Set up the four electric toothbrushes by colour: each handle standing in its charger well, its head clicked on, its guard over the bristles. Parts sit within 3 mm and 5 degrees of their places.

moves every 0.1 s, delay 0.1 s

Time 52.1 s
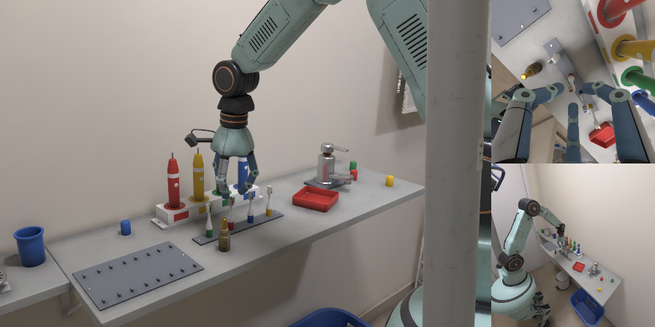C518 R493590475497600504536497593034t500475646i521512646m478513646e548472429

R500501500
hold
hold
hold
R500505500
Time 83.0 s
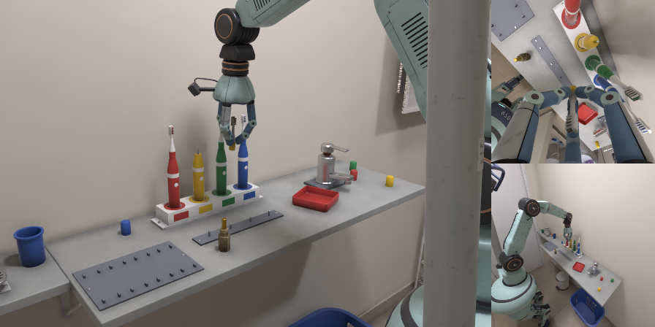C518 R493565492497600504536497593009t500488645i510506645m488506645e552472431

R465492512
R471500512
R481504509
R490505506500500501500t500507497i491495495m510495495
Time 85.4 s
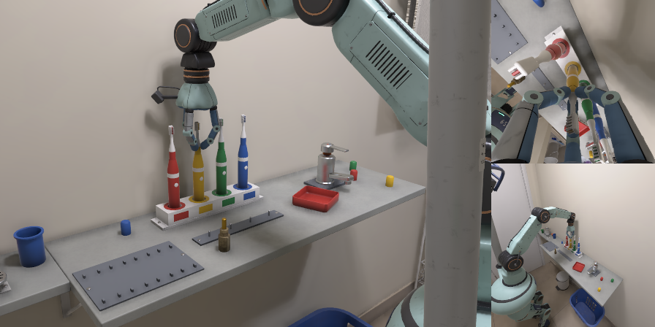C518 R472571498500600500534500594009t500487645i510506644m489506645e536488442

hold
R500504500t500507498i492496497m509496496
R500501500t500502499i497499499m503498499
Rt500499500i501500500m499500500
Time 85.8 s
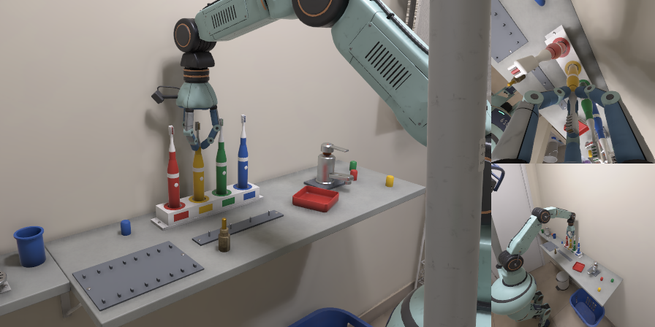C518 R473571498500600499534501594009t500487646i511506645m488506645e536489442

Rt500497500i503501500m497501500
Rt500496500i504502500m496502500
R500501500m497502500
Rt500497500
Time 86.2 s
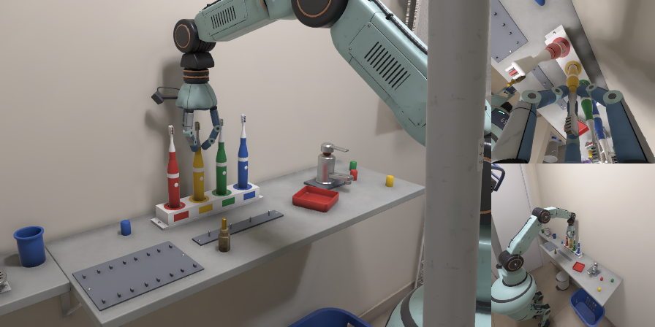C518 R472571498501600499534501594017t500483646i514507645m485508645e536489442

Rt500497500i502502500m499501500
Ri503502501m498502501
Rt500498501
Rt500498501
Ri502501501m499501501
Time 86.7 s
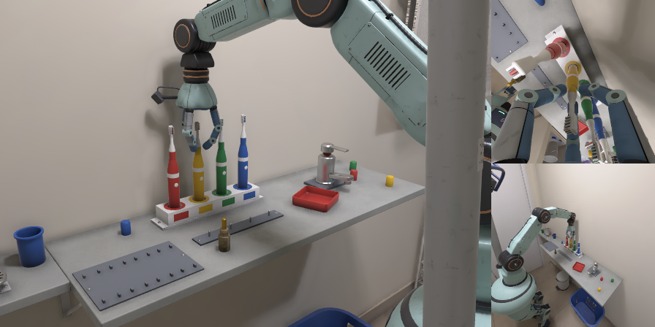C518 R472571498501600499534501594023t500480646i517509645m483509646e536489442

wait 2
R500493500t500494500i505503500m495503500
R500485500
R501474500t500496500
R504465499500501501500
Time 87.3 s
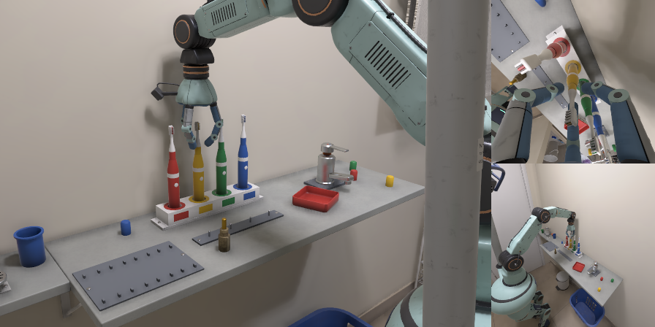C518 R472569499501600499534501594032t500475647i521512646m480512647e536488442

R513462500
R523465501500501501500
R533474506500502502500
R542483510500503502500
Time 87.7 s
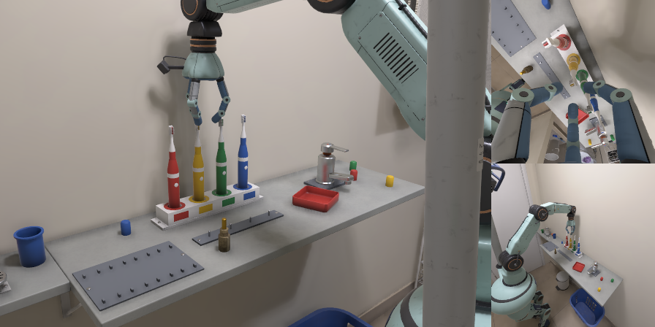C518 R478553499499600499535501594037t500473647i523513646m477513647e541482439

R546492515500503502500
R547498520500503502500
R547501523499503502500
R546503524500503502500
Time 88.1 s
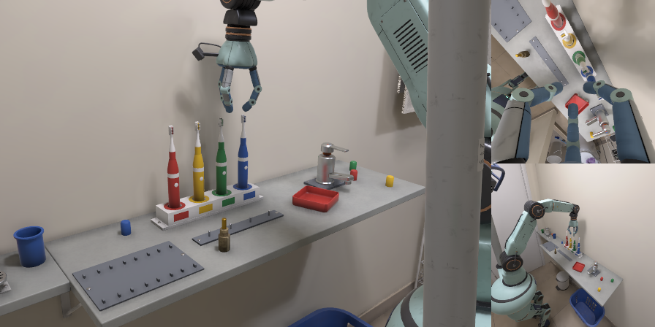C518 R497548506495600499539502592037t500473647i523513646m477513647e553474438

R545506524500503502500
R545508525500503502500
R545509526500503502500
R544510526501503502500
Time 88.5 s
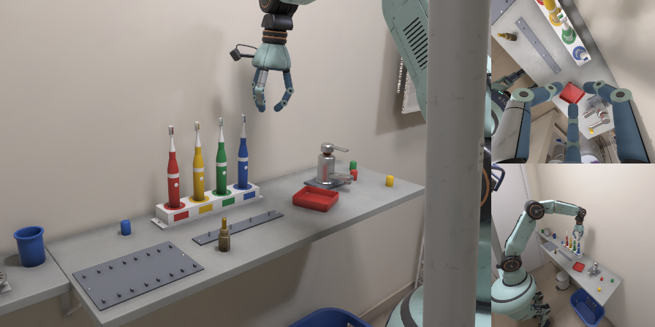C518 R517550517491600499543505590038t500473647i523513646m477513647e561473441

R544512526501503502500
R543513526500503502500
R542513527500502502500
R542515527500502502500
